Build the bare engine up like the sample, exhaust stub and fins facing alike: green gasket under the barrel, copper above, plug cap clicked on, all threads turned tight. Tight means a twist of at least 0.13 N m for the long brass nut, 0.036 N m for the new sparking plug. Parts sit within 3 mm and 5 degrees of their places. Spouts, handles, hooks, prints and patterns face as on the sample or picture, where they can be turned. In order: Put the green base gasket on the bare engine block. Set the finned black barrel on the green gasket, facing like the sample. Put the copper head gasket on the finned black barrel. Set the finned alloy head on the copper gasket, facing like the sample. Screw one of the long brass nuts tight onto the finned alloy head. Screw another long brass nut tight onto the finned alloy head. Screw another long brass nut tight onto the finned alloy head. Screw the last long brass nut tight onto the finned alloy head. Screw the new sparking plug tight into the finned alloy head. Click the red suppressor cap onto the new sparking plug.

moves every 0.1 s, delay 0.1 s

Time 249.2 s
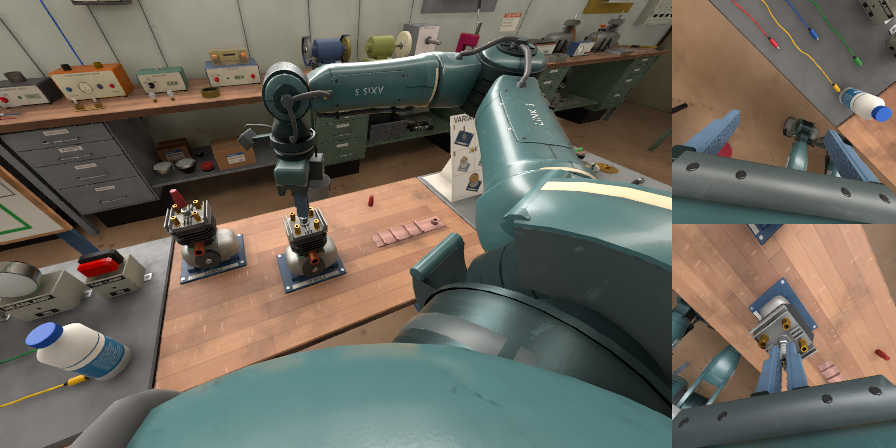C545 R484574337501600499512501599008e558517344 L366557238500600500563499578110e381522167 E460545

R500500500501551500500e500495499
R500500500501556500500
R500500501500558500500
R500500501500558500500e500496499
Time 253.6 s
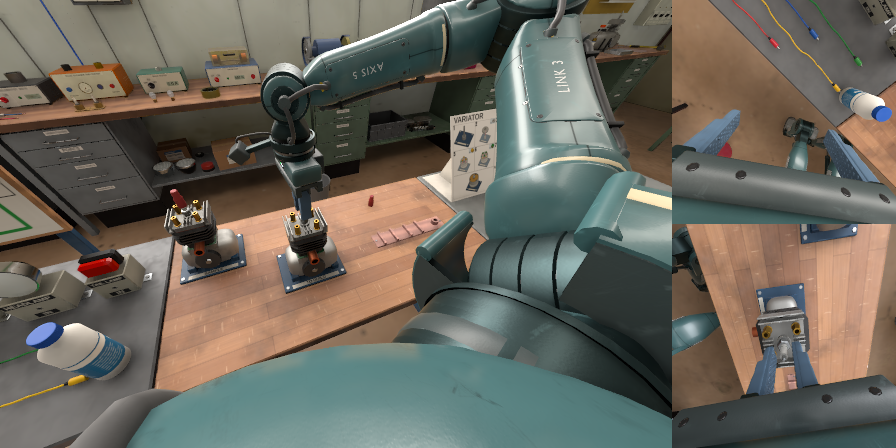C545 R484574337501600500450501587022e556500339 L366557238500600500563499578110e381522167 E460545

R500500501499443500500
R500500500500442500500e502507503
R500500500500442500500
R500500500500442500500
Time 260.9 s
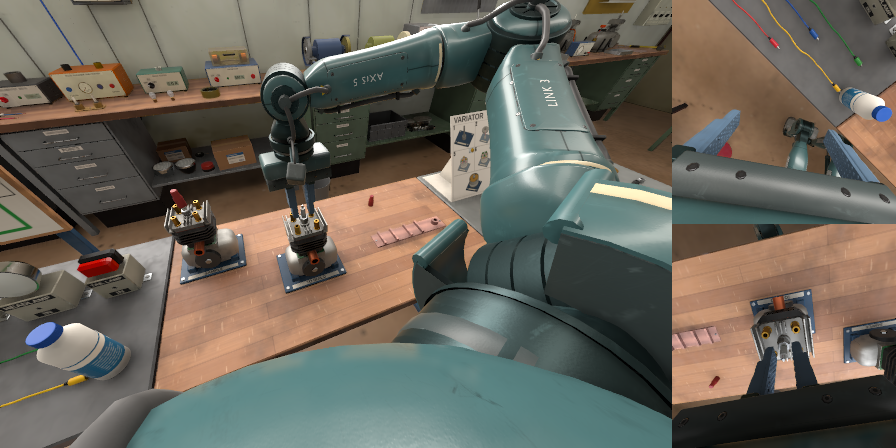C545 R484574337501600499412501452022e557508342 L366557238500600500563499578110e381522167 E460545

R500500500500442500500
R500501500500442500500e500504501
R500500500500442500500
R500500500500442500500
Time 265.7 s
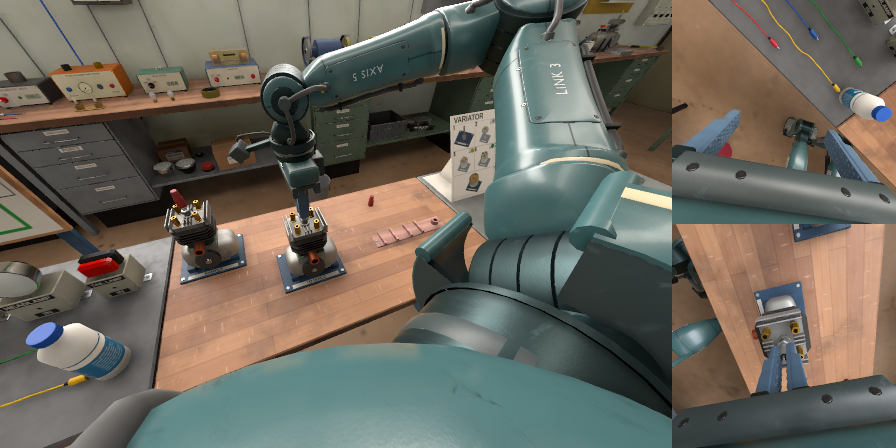C545 R484574337501600499468501595008e556501340 L366557238500600500563499578110e381522167 E460545

hold
R500500500499498500514
R500500500500495500500
R500500500500486500500
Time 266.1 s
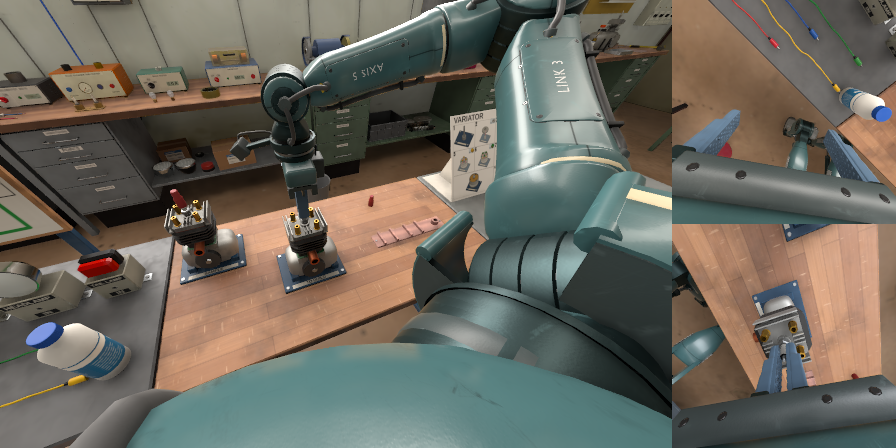C545 R484574337501600499473501596010e556500339 L366557238500600500563499578110e381522167 E460545

R500500500500475500500
R500501501500461500500
R500500500500450500500e501506502
R500500500499444500500
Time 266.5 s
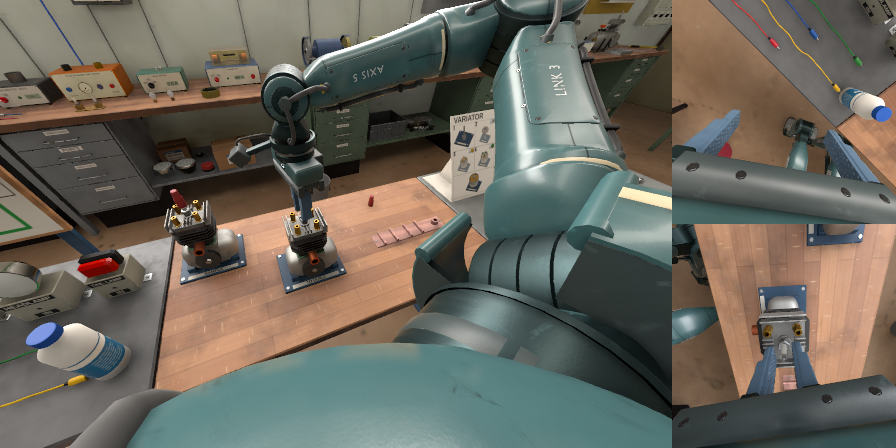C545 R484575337501600500442501581022e556502340 L366557238500600500563499578110e381522167 E460545

R500500500499443500500
R500501500500443500500e501506503
R500500500500442500500
R500500500500443500500
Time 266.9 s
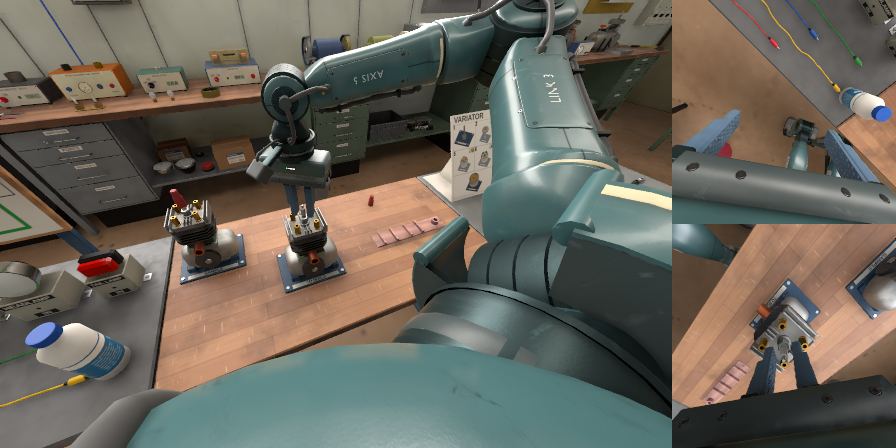C545 R484575337501600499401501513022e556505341 L366557238500600500563499578110e381522167 E460545

R500500500499445500500
R500500500499454501500e501502500
R500500500500466501500
R500500500500482500500
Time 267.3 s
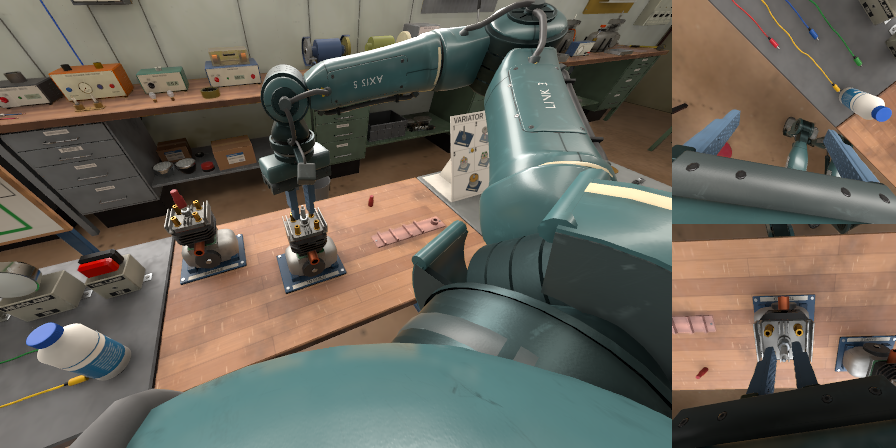C545 R484575337501600499419500442022e557508342 L366557238500600500563499578110e381522167 E460545

R500500500500494500500
R500500500500499500500
R500500500500500500494
hold
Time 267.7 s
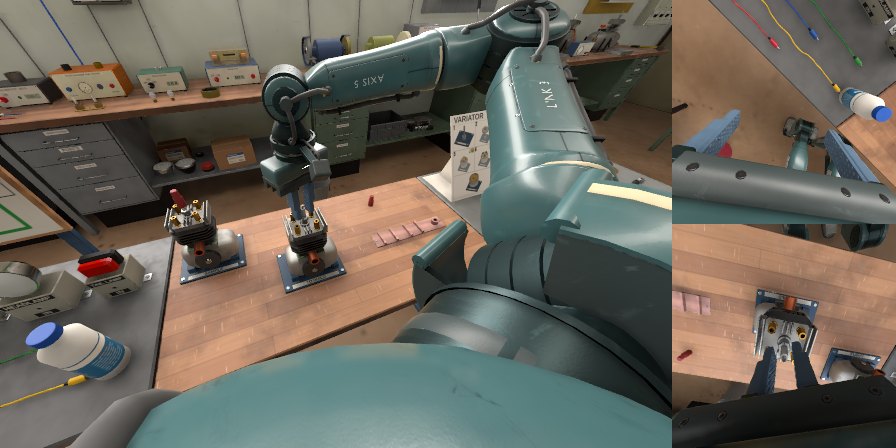C545 R484575337501600499430500429022e557508342 L366557238500600500563499578110e381522167 E460545

R500500500
R500500500500500500494
hold
R500500500500500500497
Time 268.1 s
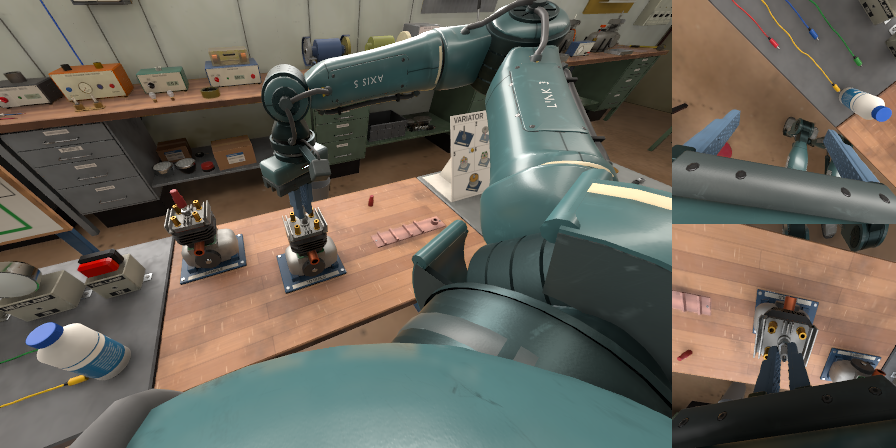C545 R484575337501600499430500429010e557508342 L366557238500600500563499578110e381522167 E460545

hold
hold
R500500500500502500500
R500500500500512500497
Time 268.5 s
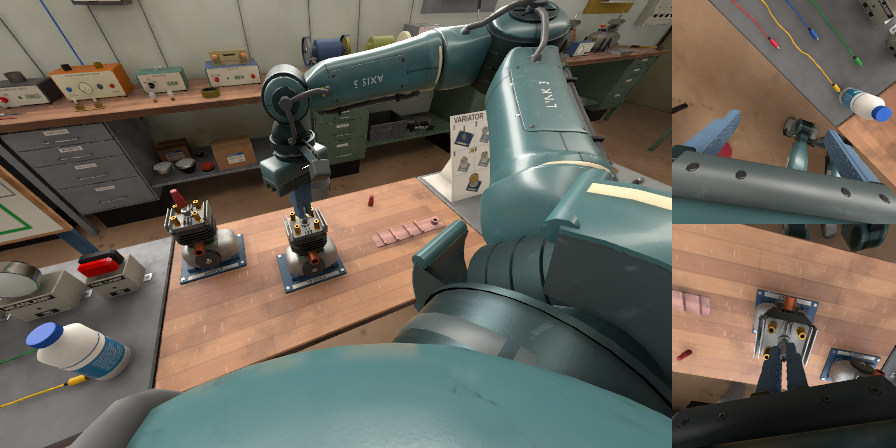C545 R484575337501600499430500429008e557508342 L366557238500600500563499578110e381522167 E460545

R500500500500525500504
R500500500501540500500
R500500500501550500500
R500500500500546500500
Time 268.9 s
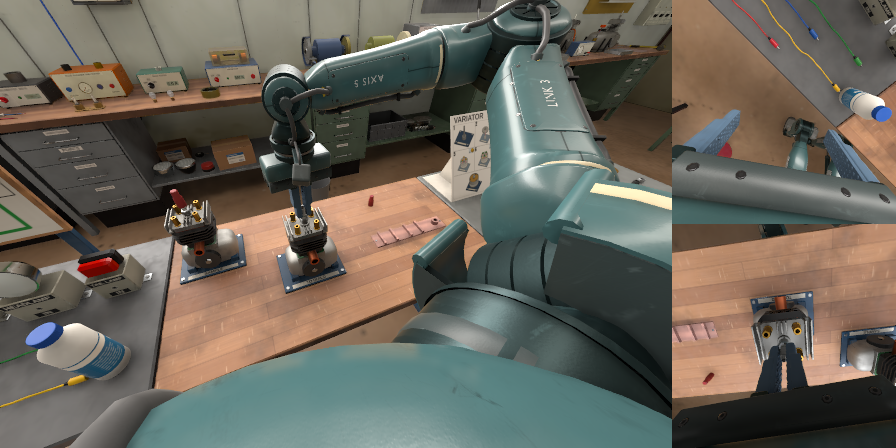C545 R484575337501600500407501464008e557507342 L366557238500600500563499578110e381522167 E460545

R500500500500535500500e499494498
R500500500500519499500
hold
R500500500500501500500
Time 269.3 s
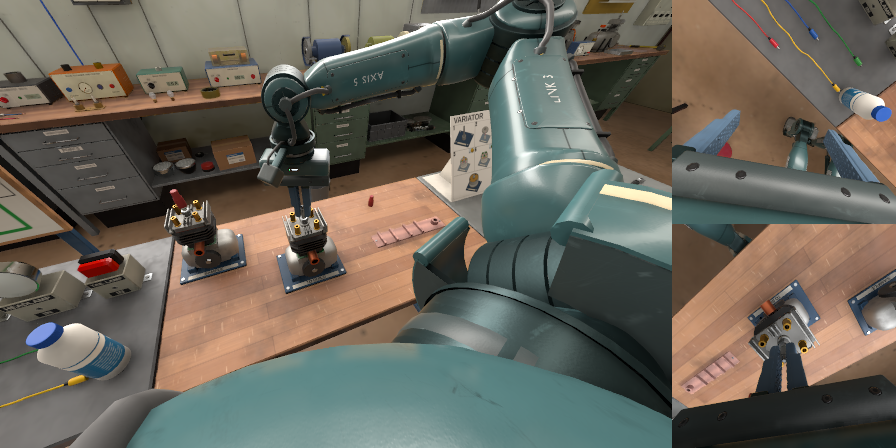C545 R484575337501600499400501504008e556505341 L366557238500600500563499578110e381522167 E460545

hold
R500500500500501500510
hold
R500500500500500500500
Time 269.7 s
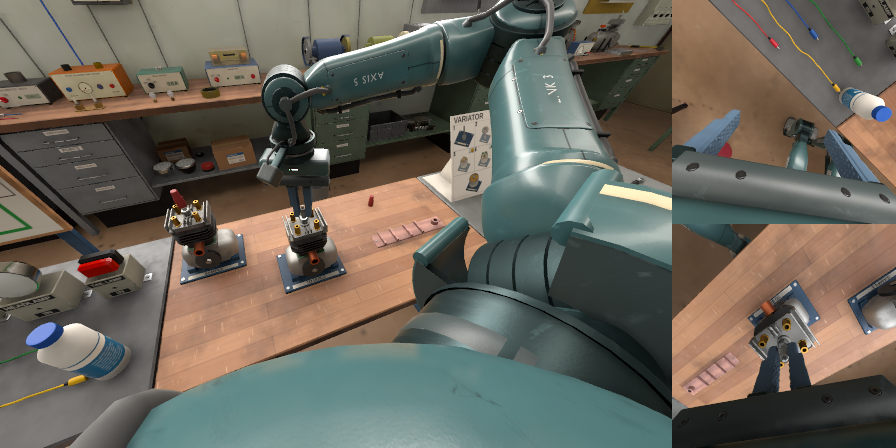C545 R484575337501600499400501505017e557505341 L366557238500600500563499578110e381522167 E460545

hold
R500499500
R500494500
R500487500
R500475500500497500500
